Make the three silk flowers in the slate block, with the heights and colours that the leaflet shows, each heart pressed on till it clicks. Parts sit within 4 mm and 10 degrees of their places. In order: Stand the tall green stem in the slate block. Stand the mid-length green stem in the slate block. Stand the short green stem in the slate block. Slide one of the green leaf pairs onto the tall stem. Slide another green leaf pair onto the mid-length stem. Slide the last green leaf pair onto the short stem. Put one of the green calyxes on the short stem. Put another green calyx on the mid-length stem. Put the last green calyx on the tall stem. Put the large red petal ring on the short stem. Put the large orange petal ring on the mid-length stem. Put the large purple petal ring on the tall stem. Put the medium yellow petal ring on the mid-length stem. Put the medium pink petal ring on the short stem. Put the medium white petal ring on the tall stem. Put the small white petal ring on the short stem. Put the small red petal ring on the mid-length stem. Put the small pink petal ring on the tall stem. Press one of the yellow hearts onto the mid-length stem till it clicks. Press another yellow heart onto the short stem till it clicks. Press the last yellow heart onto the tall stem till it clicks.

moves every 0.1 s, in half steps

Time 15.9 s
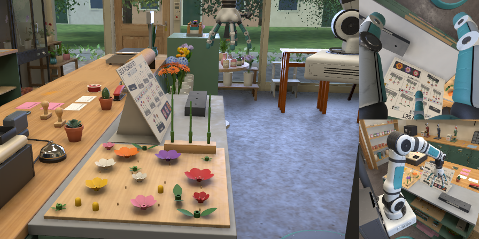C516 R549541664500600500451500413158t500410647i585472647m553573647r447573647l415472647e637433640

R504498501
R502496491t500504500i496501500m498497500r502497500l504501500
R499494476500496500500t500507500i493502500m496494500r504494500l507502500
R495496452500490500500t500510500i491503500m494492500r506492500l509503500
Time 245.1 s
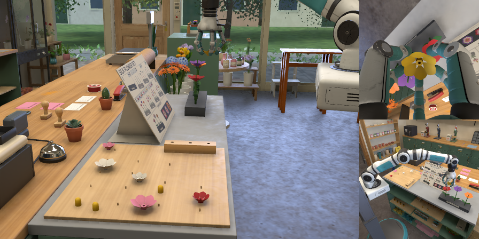C516 R532551688499600500401499517052t500466647i532489647m520528647r480527647l467489647e587476602

B502492501
B502491501
B502491502
B502490502
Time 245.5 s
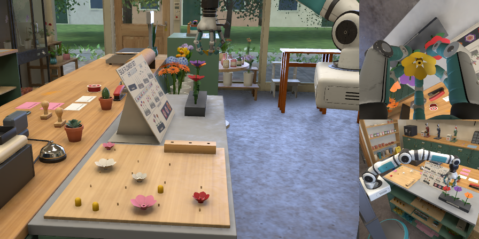C516 R532551692499600500401499517052t500466647i532489647m520528647r480527647l467489647e587476606

B502490502
B502490502
B503490502
B503489502
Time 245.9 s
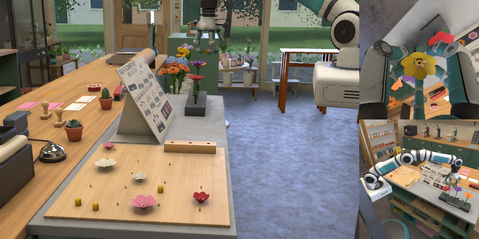C516 R531551696499600500401499516052t500466647i532489647m520528647r480527647l467489647e587476610

B502489503
B502490503
B503490502
B503490501
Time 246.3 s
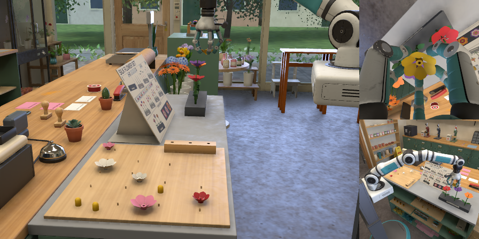C516 R530551699499600500401499515052t500466647i532489647m520528647r480527647l467489647e587476614

B502490502
B502491502
B502491502
B502492502
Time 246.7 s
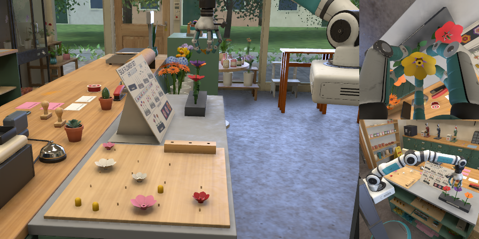C516 R530551703499600500401499515052t500466647i532489647m520528647r480527647l467489647e587476618

B502492502
B502493501
B501493501
B501494501
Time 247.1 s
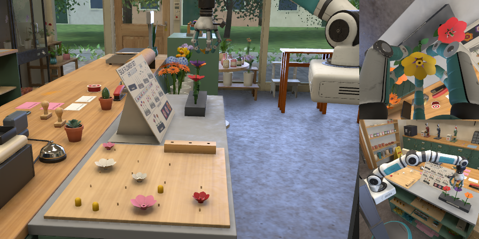C516 R529551706499600500401500514052t500466647i532489647m520528647r480527647l467489647e587476621

B501495501
B501497501
B501497501
hold
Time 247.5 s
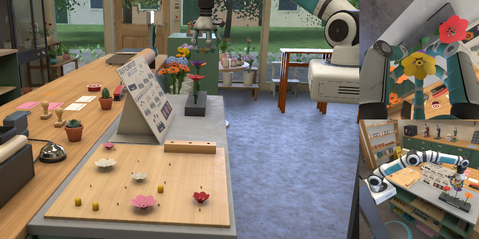C516 R529551707499600500401499514052t500466647i532489647m520528647r480527647l467489647e587476623

hold
hold
B500499500
B500498500
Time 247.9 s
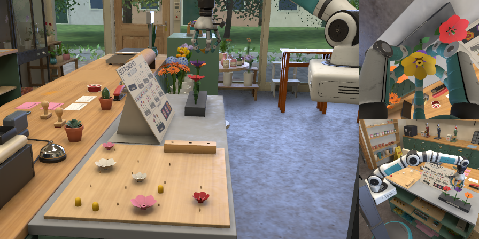C516 R529551707499600500401499514052t500466647i532489647m520528647r480527647l467489647e587476623

B501497500
B501496501
B501496501
B501495501
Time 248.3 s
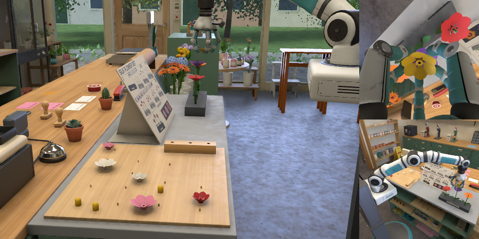C516 R529551709499600500401499514052t500466647i532489647m520528647r480527647l467489647e586477625

B501494501
B502493502
B502492502
B502492501
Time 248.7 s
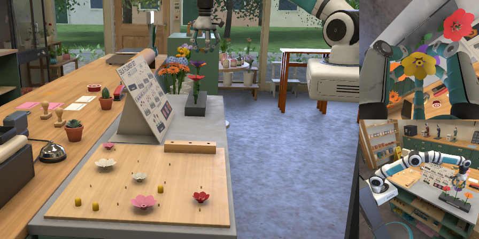C516 R528551711499600500401499513052t500466647i532489647m520528647r480527647l467489647e586476627

B502492501
B502491502
B502490502
B502490502
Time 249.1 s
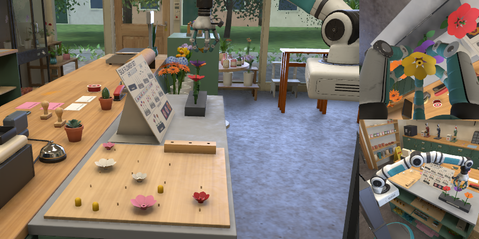C516 R527551714499600500401499513052t500466647i532489647m520528647r480527647l467489647e586476631

B503490502
B503489502
B502489502
B502490503
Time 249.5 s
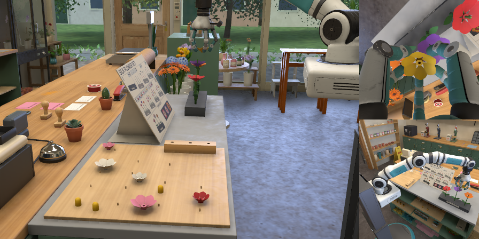C516 R527551719500600500401500512052t500466647i532489647m520528647r480527647l467489647e586477635

B503490502
B503490502
B502490502
B502490502
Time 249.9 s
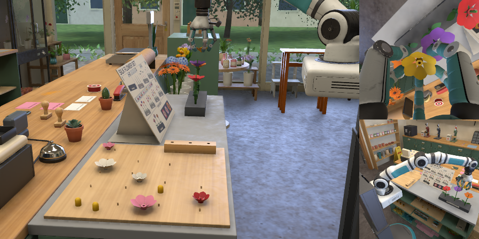C516 R526551722500600500401500512052t500466647i532489647m520528647r480527647l467489647e586477639

B502490502
B502491502
B502492502
B502492501
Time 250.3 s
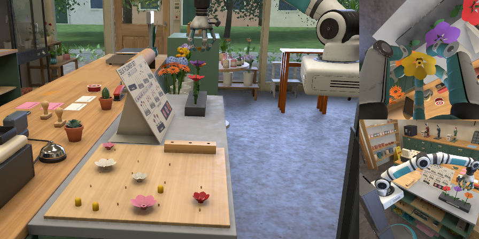C516 R525551726499600500401499511052t500466647i532489647m520528647r480527647l467489647e585476643

B502493501
B501494501
B501494501
B501495501
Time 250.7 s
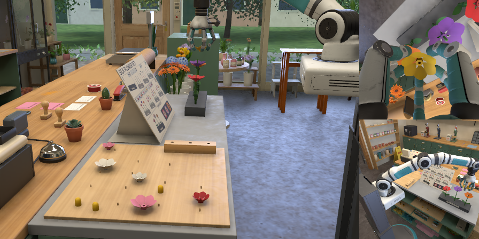C516 R525551728499600500401499511052t500466647i532489647m520528647r480527647l467489647e585476646

B501496501
B501497501
hold
hold
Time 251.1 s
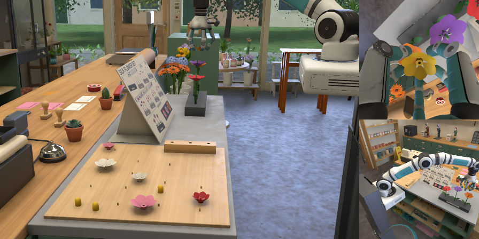C516 R524551729499600500401499511052t500466647i532489647m520528647r480527647l467489647e585476647

B500499500
hold
B501497501
B501496501
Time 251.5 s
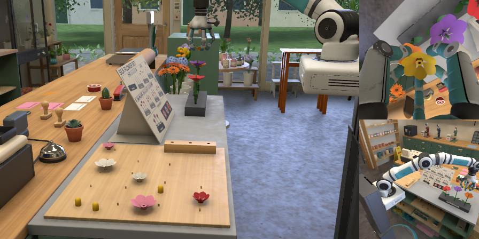C516 R524551729499600500401499510052t500466647i532489647m520528647r480527647l467489647e585476648

B501494501
B502493501
B502492502
B502491502
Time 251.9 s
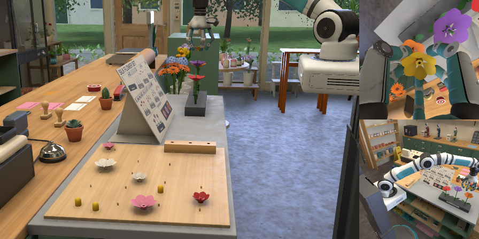C516 R523551732499600500400499510052t500466647i532489647m520528647r480527647l467489647e585476650

B502491502
B502490502
B502490502
B503490502
